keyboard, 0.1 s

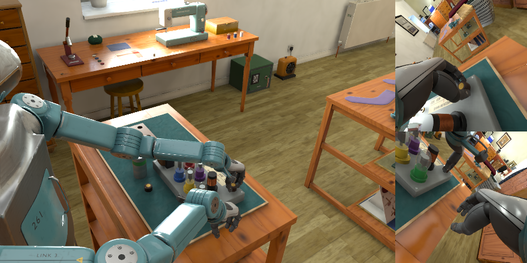R 100 810 674, 0 100 0, 76 0 65, 32, tips 15 23 125, 21 70 126, 4 70 126. L 155 843 901, 2 100 0, -70 1 -71, 21, tips 15 -28 124, 22 -63 125, 3 -65 124. Base. Camera 915, 2 56 83, 100 -3 0

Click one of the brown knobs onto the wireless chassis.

L> r5 x15
